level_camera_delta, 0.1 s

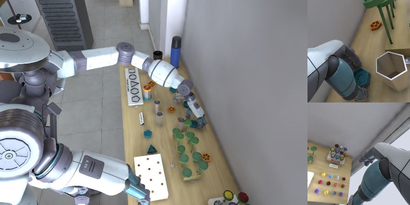R -93 485 177, 0 100 0, 99 0 -12, 119, tips 21 -14 152, 30 130 154, 6 130 155. L 269 1057 832, 0 100 0, -72 0 70, 67, tips 21 -14 153, 33 -102 155, 9 -102 155. Base. Camera 1931, 0 72 69, 100 0 0

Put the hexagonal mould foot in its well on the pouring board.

R500500500t500500500i500500500 L500500500500500500499t500498500i500501500m500501500 B500500500
